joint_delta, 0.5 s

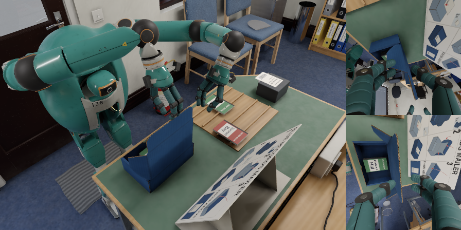R joints 123 35 -78 70 98 -92 61, 548 -3 327, 31 -1 -95, 95 1 31, 32, tips 0 -25 146, 12 24 147, -12 24 146. L joints 84 61 -50 76 -65 86 17, 548 176 237, 2 -57 -82, 94 -26 20, 32, tips 0 25 145, 12 -24 147, -12 -24 147. Torso joints 479. Base. Camera 971 -379 847, -53 49 -69, 70 71 -4

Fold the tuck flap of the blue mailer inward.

R475502495522483522514484t500509499i500492500m500493500 L500501500501500500502512t500506500i500494500m500494500 B500500500
